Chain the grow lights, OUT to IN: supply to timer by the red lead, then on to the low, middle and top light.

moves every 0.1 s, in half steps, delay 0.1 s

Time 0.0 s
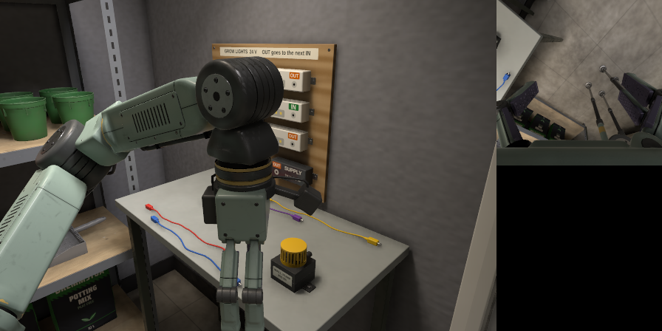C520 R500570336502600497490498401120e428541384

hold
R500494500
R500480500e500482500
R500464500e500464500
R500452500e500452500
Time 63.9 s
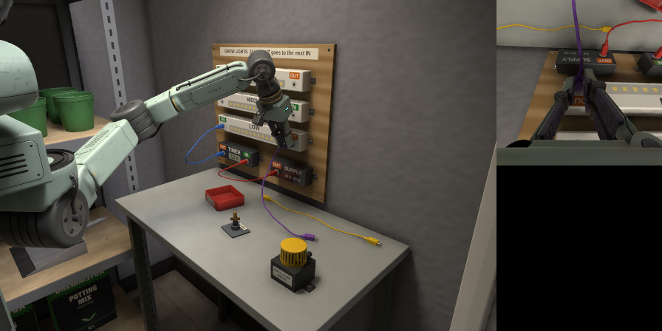C520 R526569496530590532428500570013e424547470

R513510513
R513510513
R512510511
R506504506
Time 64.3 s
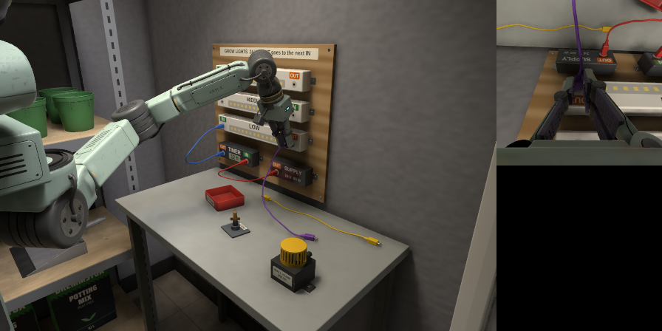C520 R526569496530590531428500570013e425547469

R500500500
hold
R500500500
hold
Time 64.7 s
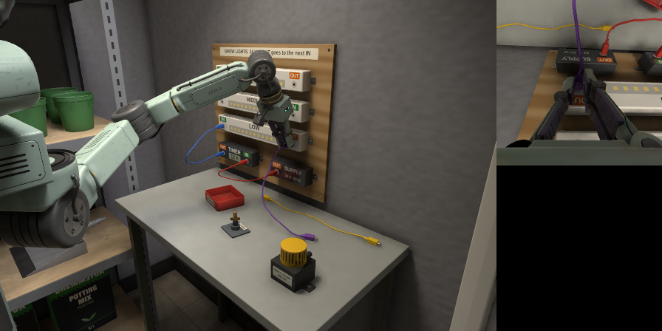C520 R526569496531590532428500570013e424547470

hold
R500498500500500500515
hold
R500500500
hold
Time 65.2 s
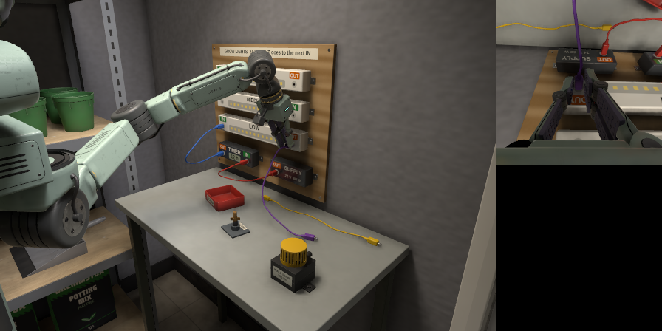C520 R526569496531590532428500570021e424547470

hold
hold
R495488496e496488498
R490468488e494474494
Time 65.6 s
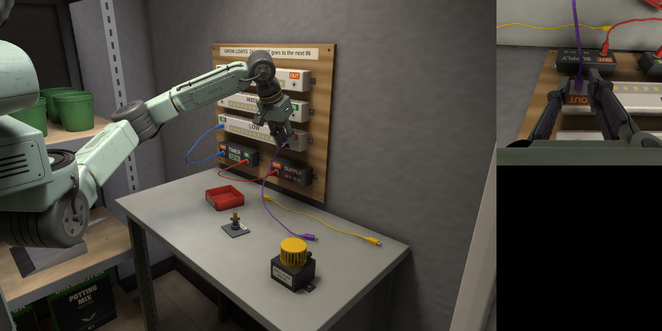C520 R526569496531590532428500570028e424547470

R483458473500506500500
R476464456502516499500
R474488441501528497500
R481522434502538496500
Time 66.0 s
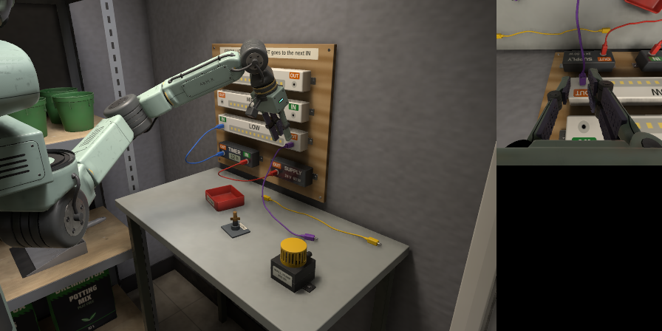C520 R522561489534589530434500575028e420544469

R490550425502546496500
R499568420501552494500e462562515
R507572422500552493500e470566512
R512576423500550493500
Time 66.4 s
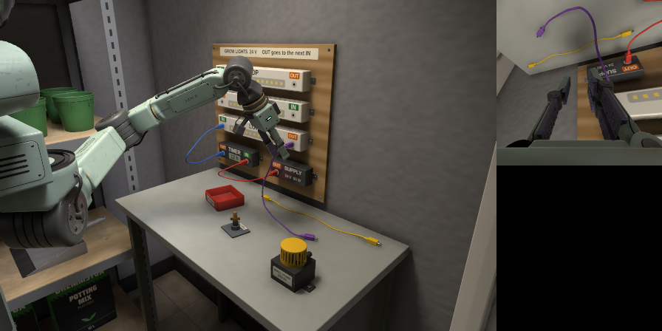C520 R520572473546587519463500593028e411553472

R522582427500552493500
R530582436500552493500
R537578443498554494500e514570500
R542572454498554494500e524560497
